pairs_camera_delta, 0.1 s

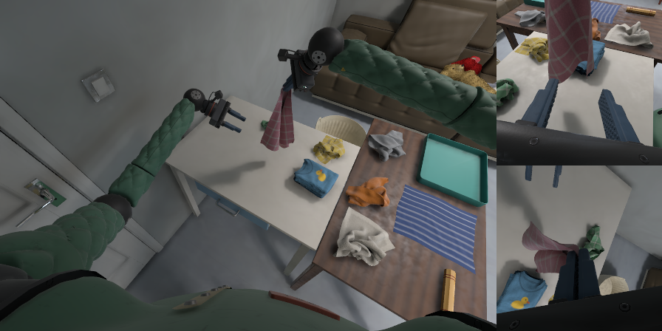R 134 -273 756, -31 15 94, -9 -99 13, 2. L -32 -174 920, 87 42 24, -30 87 -40, 50. Base. Head 6 53. Camera 1688, 0 -59 -81

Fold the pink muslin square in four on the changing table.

R: position x=+0 y=+0 z=+0 grip=+4 | L: position x=+1 y=+6 z=+15 rotation rx=-4.6 ry=+3.4 rz=-1.2 | base forward=+0 left=+0 turn_left=+0.0
